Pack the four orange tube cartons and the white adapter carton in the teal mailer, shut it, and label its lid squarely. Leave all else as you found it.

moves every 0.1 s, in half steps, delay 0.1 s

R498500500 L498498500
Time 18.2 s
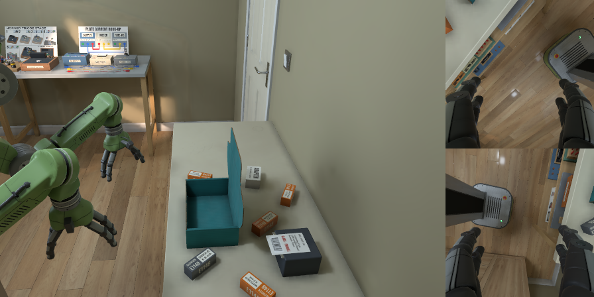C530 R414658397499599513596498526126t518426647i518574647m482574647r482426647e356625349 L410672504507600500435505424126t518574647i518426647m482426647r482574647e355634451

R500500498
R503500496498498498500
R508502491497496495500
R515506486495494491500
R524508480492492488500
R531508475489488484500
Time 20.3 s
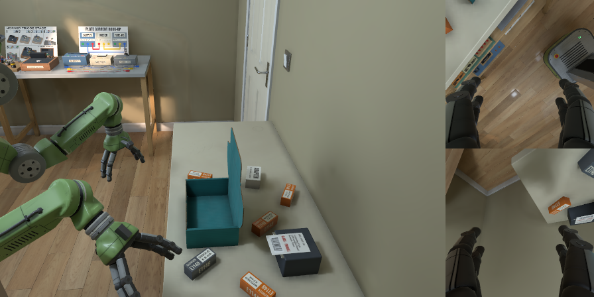C530 R470648366579553470531508595126t518426647i518574647m482574647r482426647e355633348 L410672504507600500435505424126t518574647i518426647m482426647r482574647e355634451

R556438518431454466500
R547438532427454465500
R537444545425454467500
R525448557423452466500
R515454565423454466500
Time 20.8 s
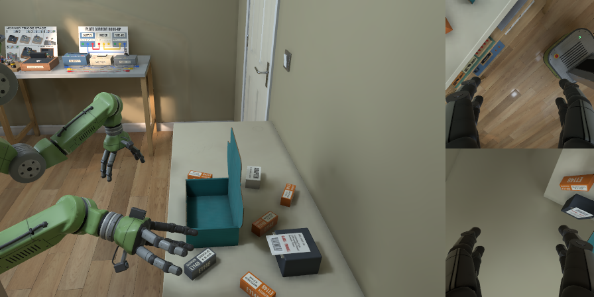C530 R483633373597515484505556583126t518426647i518574647m482574647r482426647e355635348 L410672504507600500435505424126t518574647i518426647m482426647r482574647e355634451

R503458565425456465500
R495454554427460463500
R488454536431464464500
R484458522435468466500
R480470513436470471500e487484502
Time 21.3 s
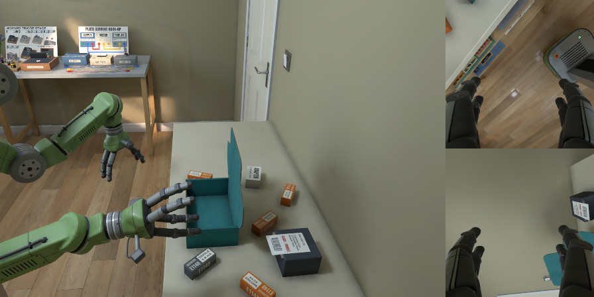C530 R484620389596484525510596526126t518426647i518574647m482574647r482426647e352634347 L410672504507600500435505424126t518574647i518426647m482426647r482574647e355634451

R476486510435470477500
R475502516436470481500
R477514527438466483500
R478522535440462484500
R479526539442460484500
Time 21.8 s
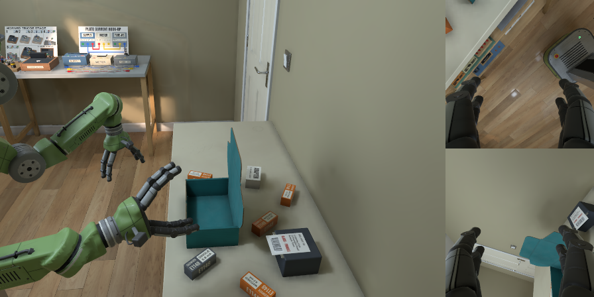C530 R478619395580490559529592475126t518426647i518574647m482574647r482426647e352632348 L410672504508600500435505424126t518574647i518426647m482426647r482574647e355634451

R479528537442458482500
R478532531444456482500
R476536520446458483500e548504502
R477540506446460485500e547506500
R479544494448462485500e547504498
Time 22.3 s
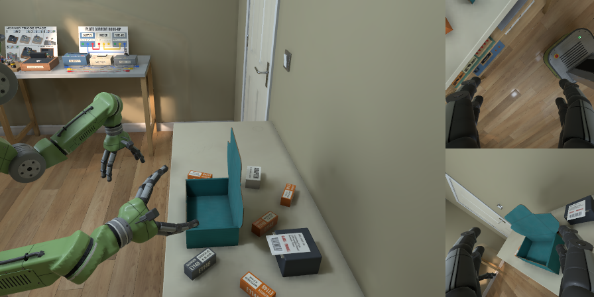C530 R472629403554516582557565450126t518426647i518574647m482574647r482426647e363632349 L410672504507600500435505424126t518574647i518426647m482426647r482574647e355635451

R481544481449464487500
R483546471451466488500
R484544461451468490500
R485540455453470490500
R488536449457474493500
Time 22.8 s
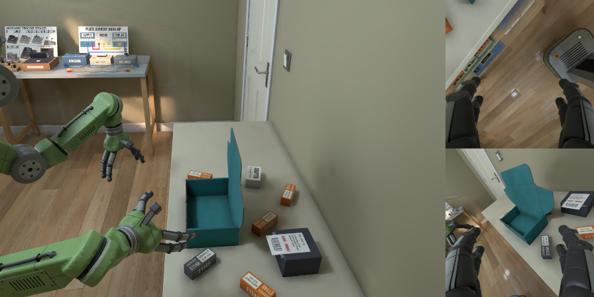C530 R467642396532548581579533449126t518426647i518574647m482574647r482426647e373630348 L410672504507600500435505424126t518574647i518426647m482426647r482574647e355635451

R491532446459476493500
R493528444460478495500
R496524442464480496500
R497520445468482497500
R497516447470484497500
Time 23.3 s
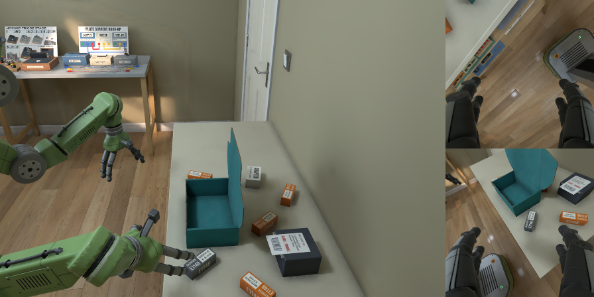C530 R466650383522571568590513458126t518426647i518574647m482574647r482426647e378627347 L410672504507600500435505424126t518574647i518426647m482426647r482574647e355635451

R498510451474486498500
R497506457478488498500
R498506463480490499500
R499504469484492499500
R498502477488494500500
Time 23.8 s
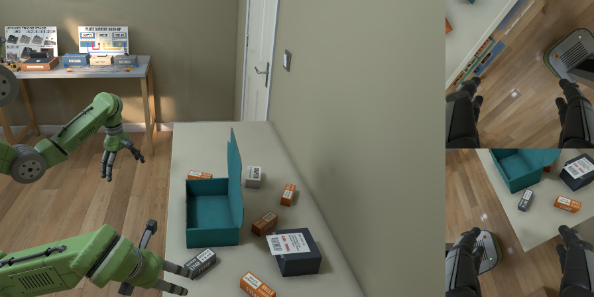C530 R466654369516584551595502468126t518426647i518574647m482574647r482426647e383624346 L410672504507600500435505424126t518574647i518426647m482426647r482574647e355635451

R496502485492496499500
R497500491496498499500
hold
hold
hold
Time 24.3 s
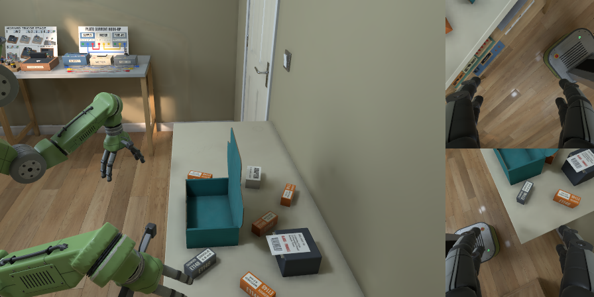C530 R466654367515587548596500471126t518426647i518574647m482574647r482426647e384624346 L410672504507600500435505424126t518574647i518426647m482426647r482574647e355635451

hold
hold
hold
R496498499
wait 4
Re500498500 Le504510503
hold
R498498500
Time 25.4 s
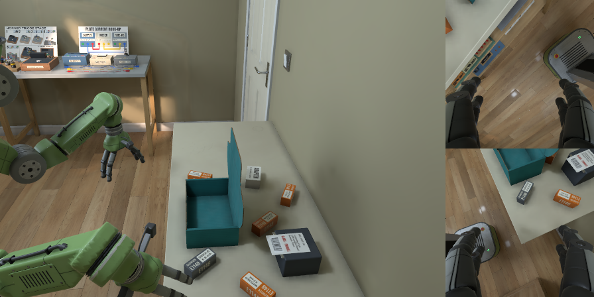C530 R465654367515587548596500471126t518426647i518574647m482574647r482426647e383623346 L410672504507600500435505424126t518574647i518426647m482426647r482574647e356636451

hold
hold
hold
B500501499
B499505496
B499511492
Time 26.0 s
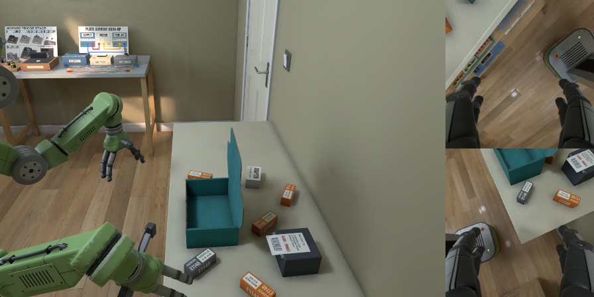C530 R465654366515587548596500470126t518426647i518574647m482574647r482426647e383623346 L411672504507600500435505424126t518574647i518426647m482426647r482574647e356636452

B498519487
B497525483
B496531479
B496537475
B496543470
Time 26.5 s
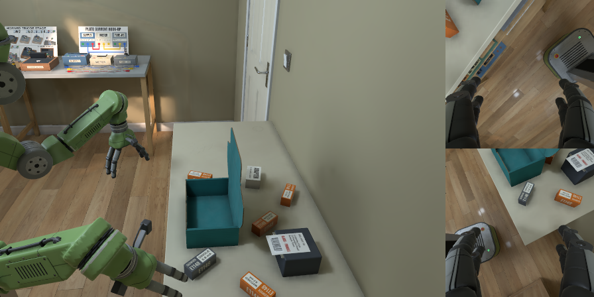C530 R461654371517587547594500465126t518426647i518574647m482574647r482426647e378623357 L415672511507600500431505428126t518574647i518426647m482426647r482574647e357636464

B496548467
B496552464
B495556461
B495560458
B495563456
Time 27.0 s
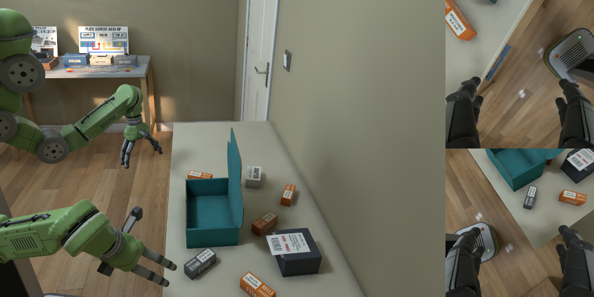C530 R454654381523587544588500453126t518426647i518574647m482574647r482426647e369623379 L426672527507600499422505438126t518574647i518426647m482426647r482574647e364636489

B495566454
B495567453
B494569452
B494569452
B494569452
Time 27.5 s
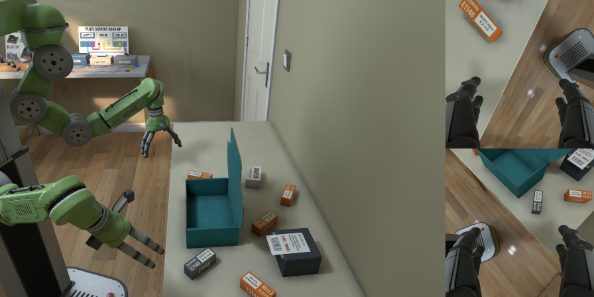C530 R447654397531587540579500439126t518426647i518574647m482574647r482426647e362623409 L444672545507600498412505452126t518574647i518426647m482426647r482574647e376636518

B495568453
B495567454
B495565455
B495562456
B495559458
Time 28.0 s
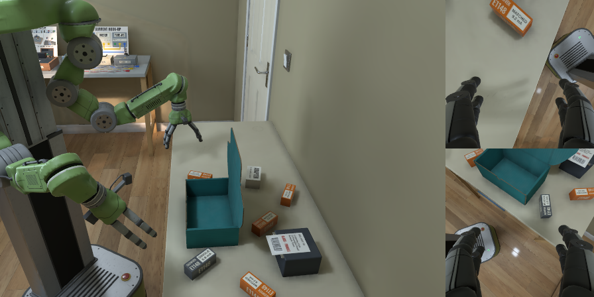C530 R442654413537587534567500426126t518426647i518574647m482574647r482426647e361623439 L465672559507600497406505467126t518574647i518426647m482426647r482574647e393636544

B495555461
B495551465
B496547468
B496541472
B497535475
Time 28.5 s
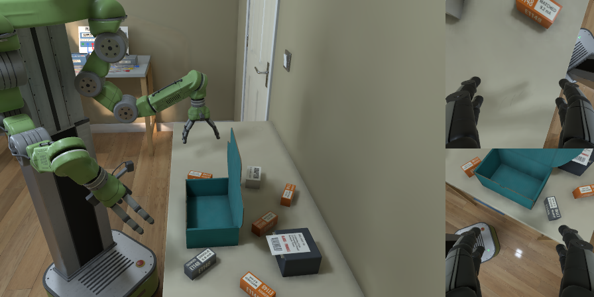C530 R440654426541587528557500418126t518426647i518574647m482574647r482426647e363623462 L482672568506600496402505480126t518574647i518426647m482426647r482574647e408636562

B497529479
B498524484
B498517489
B499510493
hold
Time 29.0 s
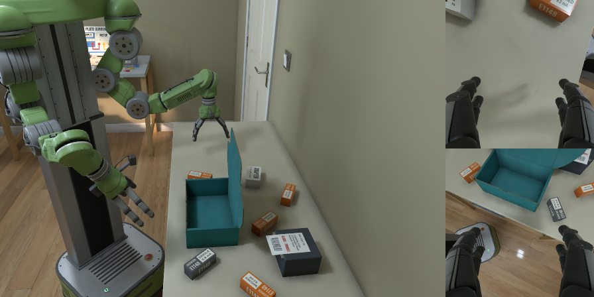C530 R441654432543587526552500414126t518426647i518574647m482574647r482426647e365623471 L491672571506600495401505487126t518574647i518426647m482426647r482574647e415636568

hold
L500500498500498500500t500499500i500501500m500501500r500499500
L523514496492490499500t500495500i500505500m500505500r500495500
L550528490486480498500i500505500m500505500r500495500
L573534476482466497500i500501500m500501500r500499500
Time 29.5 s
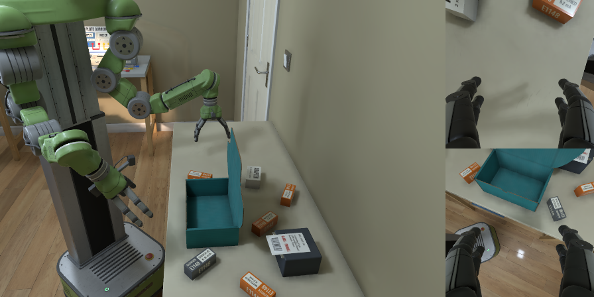C530 R440654432543586526551500414126t518426647i518574647m482574647r482426647e365623471 L493673570506600494401505484126t518572647i518428647m482428647r482572647e417636569

L584530460481454495500t500491502i500514503m500514503r500486503
L583516441483446493500t500499500i500501500m500501500r500499500
L580502424489440492500t500495501i500510502m500510502r500490502
L577488418493438493500t500504499i500495498m500495498r500505498
L575478416495438495500t500503499e557486473
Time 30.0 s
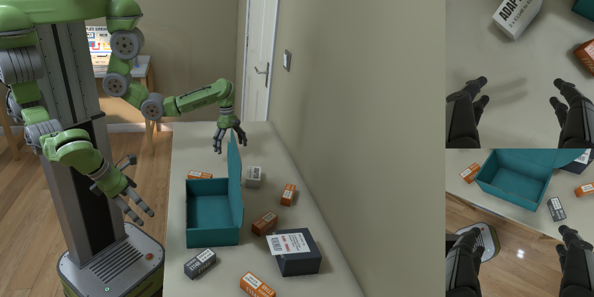C530 R441654432543587526551500414126t518426647i518574647m482574647r482426647e365623471 L514680558514598484417503445113t518565647i518436648m482436648r482564648e430637568

L566474420496440497500e556482469
L552476424498444500500e548478466
L535482429496446499500e536480466
L518490432496450499500e524486468
L508500439496456499500
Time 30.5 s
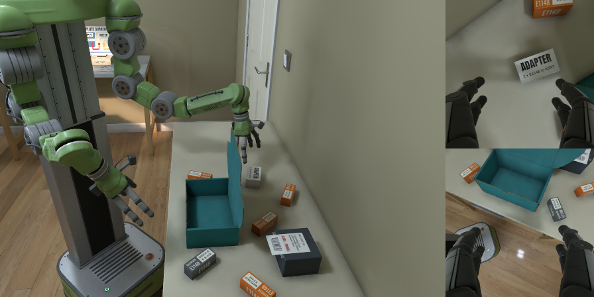C530 R440654432543587526551500414126t518426647i518574647m482574647r482426647e365623471 L531675537522597492460502408120t518568647i518433647m482433647r482567647e445631559

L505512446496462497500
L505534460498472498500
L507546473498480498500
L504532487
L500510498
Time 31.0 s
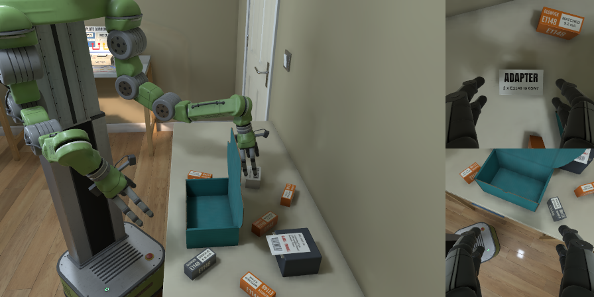C530 R440654432543587526551500414126t518426647i518574647m482574647r482426647e365623471 L534682525524597497487501401120t518568646i518433647m482433647r482567647e447632554

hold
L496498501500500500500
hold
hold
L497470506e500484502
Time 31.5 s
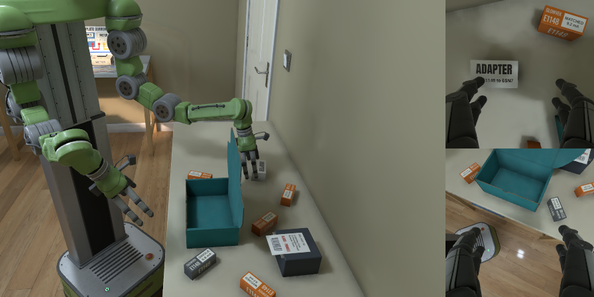C530 R440654432543587526551500414126t518426647i518574647m482574647r482426647e365623471 L534682525524597497487500401120t518568646i518433647m482433647r482567647e447632554

L498446514498500498500
L507454532
L516486547498498498500
L528508551500498500500
L531528546502498502500
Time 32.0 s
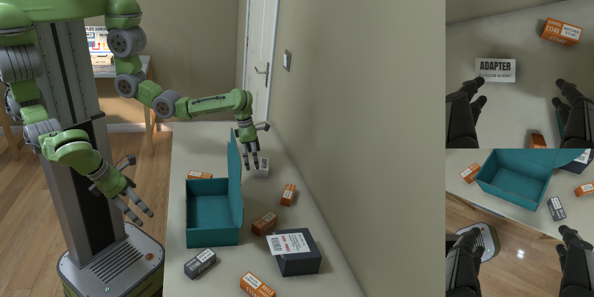C530 R440654432543587526551500414126t518426647i518574647m482574647r482426647e365623472 L536675533526596496488499401120t518568646i518433647m482433647r482567647e448629557

L524548526
L514564511
L508566503500500500500
L506556501
L500538498
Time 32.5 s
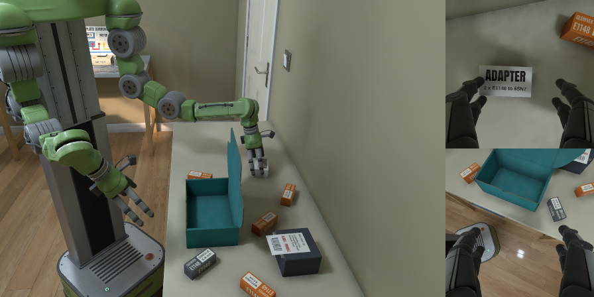C530 R440654432543587526551500414126t518426647i518574647m482574647r482426647e365622472 L542688538525597498489501401120t518568646i518433647m482427644r482567647e452631558

Lm500510504
L498524502m500512505
Li500503502m500511504
Li500504502m500513504
L498516502i500505502m500514504
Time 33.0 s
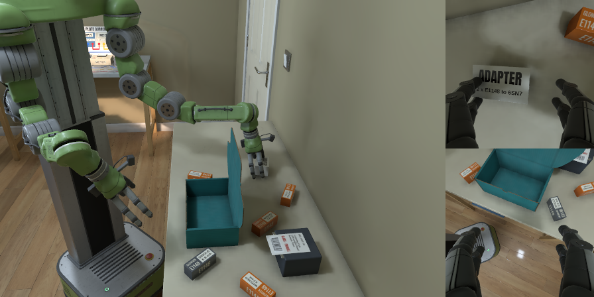C530 R440654432543586526551500414126t518426647i518574647m482574647r482426647e365623471 L542690537526597501489504401124t518568646i518429645m482426645r482567647e451631557

L496492501m500514504
L491464503i500505502m500513504
L493438505i500503502m500508502
L491426507i500499500m500497499
L497444516498502500500m500493498
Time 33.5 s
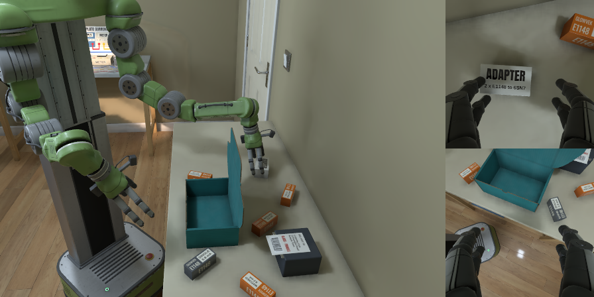C530 R441654432543587526551500414126t518426647i518574647m482574647r482426647e365623472 L541682538525597498489501401118t518568647i518434648m482441649r482567647e450629558

L507472528500504500500m500492498
L517502533
L521524532500502502500
L517546521
L511560508
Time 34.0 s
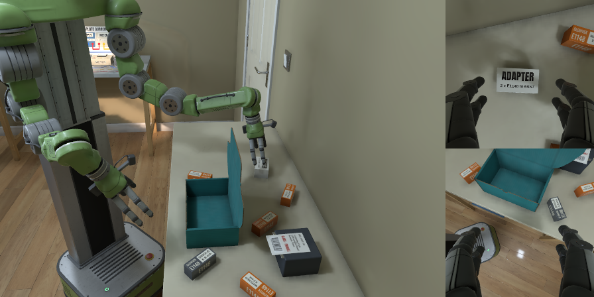C530 R440654432543587526551500414126t518426647i518574647m482574647r482426647e365622472 L543679544524597497486500401120t518568647i518432647m482433647r482567647e453628560

L506562501
L504550499
L502528498
hold
L498500500
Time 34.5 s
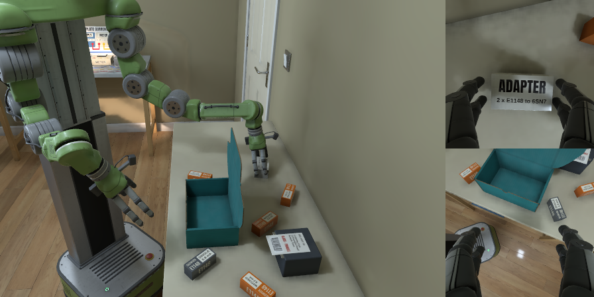C530 R440654432543587526551500414126t518426647i518574647m482574647r482426647e365622472 L546692545524597497486500401120t518568647i518432647m482432647r482567647e455630560

hold
L496498501
hold
L498500502t500493500i500504500m500505500r500495500
L498502500
L498502500i500504500r500495500
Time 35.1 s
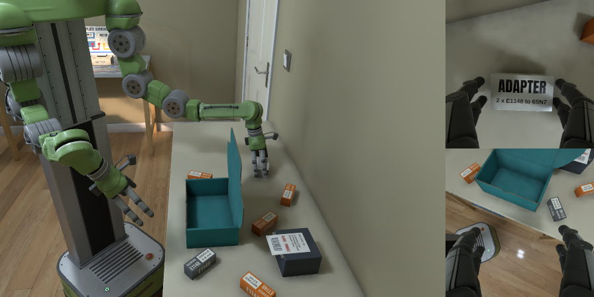C530 R440654432543587526551500414126t518426647i518574647m482574647r482426647e365623472 L546692545524597497486500401114t518564647i518435647m482435647r482565647e455631560

L498502500i500504500m500504500r500495500
Lt500499500i500504500m500504500r500495500
L498502502t500498500i500504500m500504500r500495500
L498502502t500497500i500504500m500504500r500501500
L498502500t500497500i500504500m500504500
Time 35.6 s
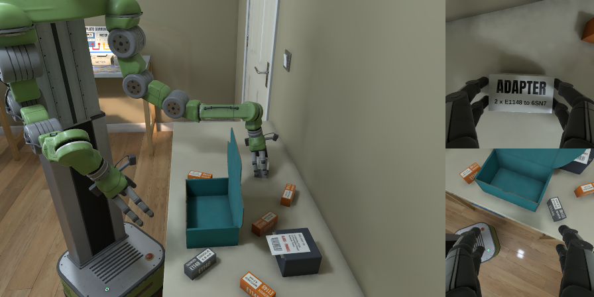C530 R440654432543587526551500414126t518426647i518574647m482574647r482426647e365623472 L546694545524597497486500401103t518560647i518441647m482441647r482558646e455631560

L498502500t500497500i500504500m500504500r500502500
L498502500t500502500i500504500m500505500
Li500504500m500499500
Li500504500m500499500
L498500500t500498500i500500499m500501500r500499500
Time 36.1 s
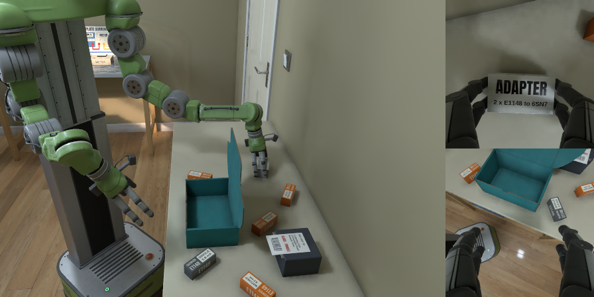C530 R440654432543587526551500414126t518426647i518574647m482574647r482426647e365623472 L546694545524597497486500401099t518561647i518446647m482444647r482560647e455631560

Lt500492501i500508501m500510501r500491502
Lt500486501i500517501m500519501r500482502
Lt500483501i500524500m500524500r500477501
hold
Lm500522499
hold
L498498502
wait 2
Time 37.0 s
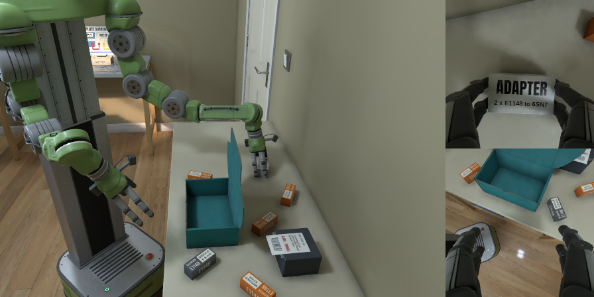C530 R440654432543587526551500414126t518426647i518574647m482574647r482426647e365623472 L546694545524597497486500401094t518558647i518448647m482448647r482557647e455631560

hold
L494466501
L488432498e494492499
L488402486500502500500e497484493
L486390473500504500500
L487380459500504500500
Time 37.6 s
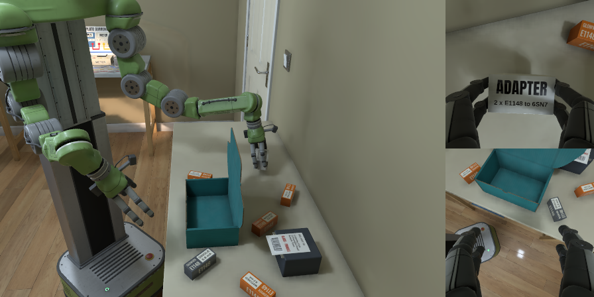C530 R440654432543587526551500414126t518426647i518574647m482574647r482426647e365623472 L544680543524597496485500401094t518558647i518448647m482448647r482557647e453630560

L486384451500506500500
L485384443500506500500
L486386441500508502500
L485388436500508502500
L483390434500508500500
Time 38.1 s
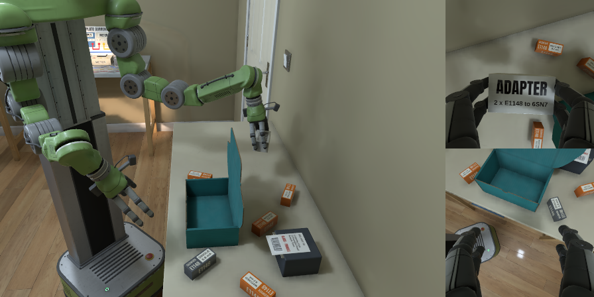C530 R440654432543587526551500414126t518426647i518574647m482574647r482426647e365622472 L541648528524597495479500402094t518558647i518448647m482448647r482557647e457615553

L477392431500510500500
L473394431500512500500
L470398426500512500500
L466404423500512502500
L459412420500516502500
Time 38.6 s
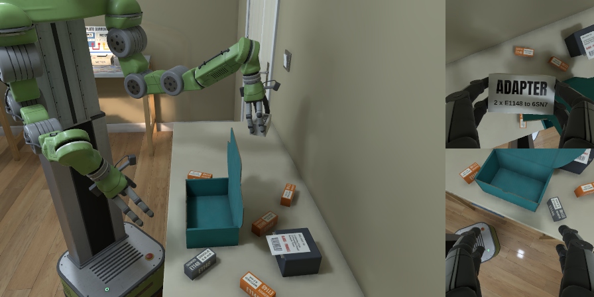C530 R440654432543587526551500414126t518426647i518574647m482574647r482426647e365622472 L534622508523597493469501405094t518558647i518448647m482448647r482557647e459597544

L451420417500520500500
L442432415500522500500
L434442414500526500500
Re502502498 L423458414498530500500e469460468
L415474414498536502500e467478470
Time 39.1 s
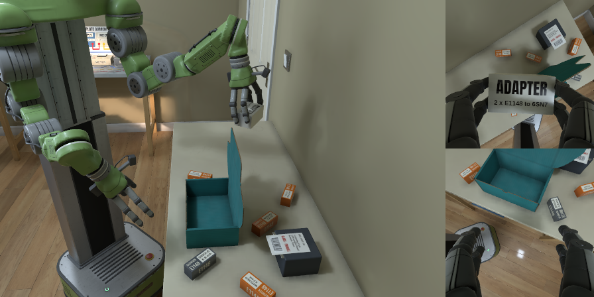C530 R440654432543587526551500414126t518426647i518574647m482574647r482426647e365623472 L519606485522597488449501414094t518558647i518448647m482448647r482557647e453583534

L408492421500540502500e464498472
L405508427500544500500e463512477
L404526433500548500500e461524481
Re502494498 L405540437500550502500e464534484
L410556442500550502500
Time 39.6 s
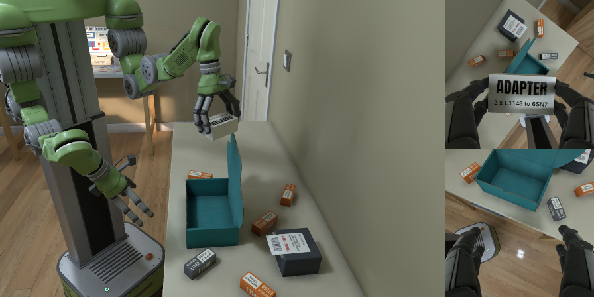C530 R440654432543587526551500414126t518426647i518574647m482574647r482426647e365623472 L495610465515597481419501441094t518558647i518448647m482448647r482557647e443587529

L420570448500550502500
L439586455500546502500
L460596461498540502500
L483606467498532502500
L505614472500526500500
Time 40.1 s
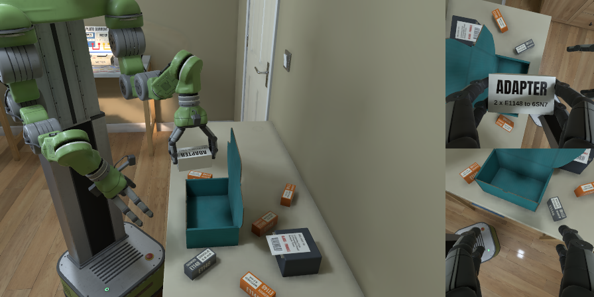C530 R440654432543587526551500414126t518426647i518574647m482574647r482426647e365622472 L481633452506597477403500476094t518558647i518448647m482448647r482557647e438603526

L524616478500518500500
L537612484498512500500
L544604489498508500500
L548592494498506500500
L545576500
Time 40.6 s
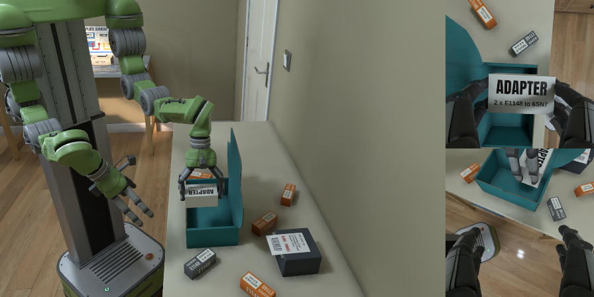C530 R440654432543587526551500414126t518426647i518574647m482574647r482426647e365622472 L488659448502597477401500488094t518558647i518448647m482448647r482557647e442613524

L540556503
L524528504
L510506504498500498500
hold
hold
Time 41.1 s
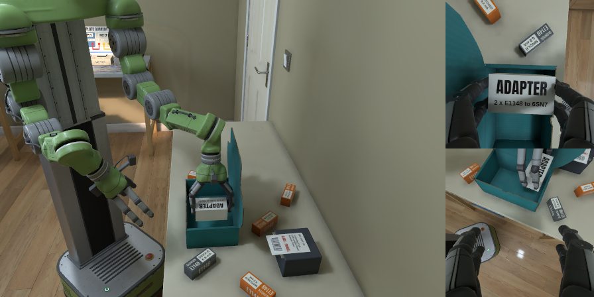C530 R440654432543587526551500414126t518426647i518574647m482574647r482426647e365622472 L495670447503597477401500490094t518558647i518448647m482448647r482557647e445616523

hold
L502498502
L502510502498498500500
L503532505
L501548506
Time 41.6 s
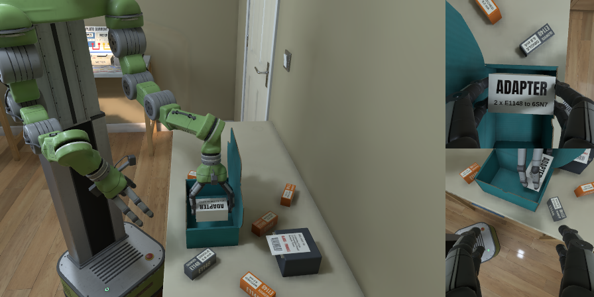C530 R440654432543587526551500414126t518426647i518574647m482574647r482426647e365622472 L495673448503597476401500489094t518558647i518448647m482448647r482557647e445617523

L499552504
L499550504
L500542502
L500534502
L498528502
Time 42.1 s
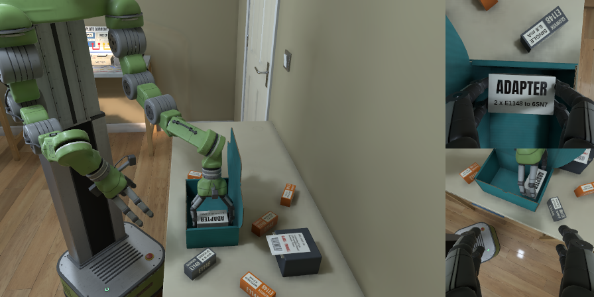C530 R440654432543587526551500414126t518426647i518574647m482574647r482426647e365622472 L496685448503597476401500489094t518558647i518448647m482448647r482557647e446621523

L497526504
L497522504
L497522504
L500520502
L500516502
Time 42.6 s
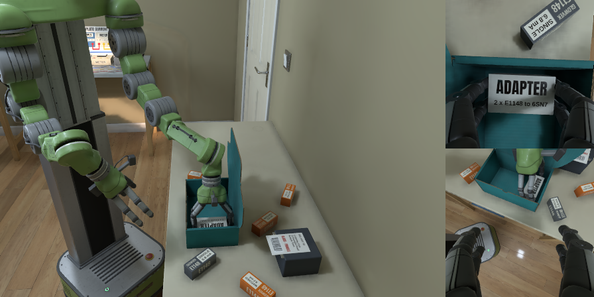C530 R440654432543587526551500414126t518426647i518574647m482574647r482426647e365622472 L495692448503597476401500489094t518558647i518448647m482448647r482557647e446623523

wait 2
L498498502
hold
Lt500492501i500511500m500511500r500490501
L500500502t500499500i500500501m500500501r500500501
L500498502t500501500i500499500m500499500r500501500
L500492502t500502500i500499500m500499500r500501500
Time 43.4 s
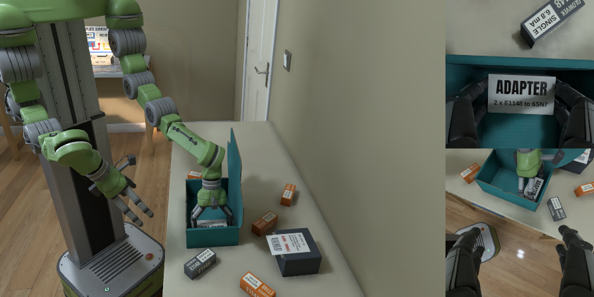C530 R440654432543587526551500414126t518426647i518574647m482574647r482426647e365622472 L496694448503597476401500489097t518559647i518446647m482446647r482558648e446623523

L497476504t500502500i500499500m500499500r500501500
L498452502t500502500i500498500m500498500r500502500
L498424502t500507500i500489500m500490500r500509500e500484500
L497400504t500506500r500509500e502478498
L487388504500498502500r500506499
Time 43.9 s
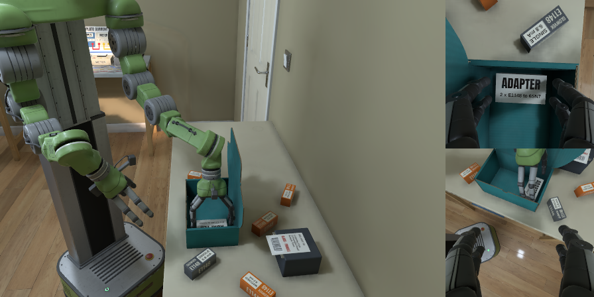C530 R440654432543587526551500414126t518426647i518574647m482574647r482426647e365622472 L495682448503597475401501489110t518565647i518439647m482439647r482565647e445621524

L469386503498496502500m500497499r500500499
L450390506496496501500t500499500r500498499
L440388508494496501500r500498500
L441386510494494501500
L451384516494492499500
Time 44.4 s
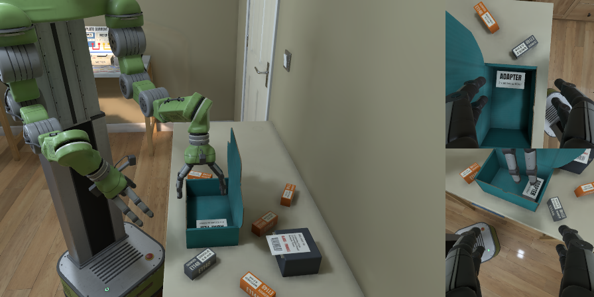C530 R440654432543587526551500414126t518426647i518574647m482574647r482426647e365622472 L485652449505596471401500485116t518566647i518435647m482434647r482566647e440615527

L468384519496490499500
L490388523496490501500
L518392527496488501500e515448496
L545396534498484500500
L569406536498484498500
